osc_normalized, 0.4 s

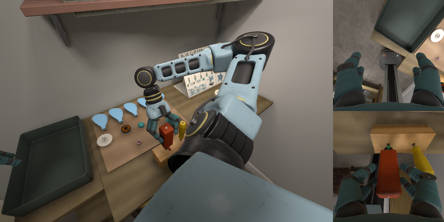R 230 -330 986, -44 23 -87, -45 -89 0, 50, tips 18 -33 131, 19 33 131, -19 33 131, -19 -33 131. L 510 46 1079, 0 0 -100, 0 -100 0, 112, tips 19 66 131, 19 -66 131, -19 -66 131, -19 66 131. Base. Head -62 45. Camera 91 -74 1401, 33 -62 -71, -88 -47 0

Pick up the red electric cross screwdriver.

[0.000, 0.000, 0.000, 0.000, 0.000, 0.000, 0.61, 0.000, 0.158, -0.044, 0.000, -0.221, -0.076, 0.000, -0.218, -0.076, 0.000, 0.216, -0.073, 0.000, 0.000, 0.000, 0.000, 0.000, 0.000, -1.00, 0.000, 0.000, 0.000, 0.000, 0.000, 0.000, 0.000, 0.000, 0.000, 0.000, 0.000, 0.000, 0.000, 0.000, 0.000, 0.000, 0.000]
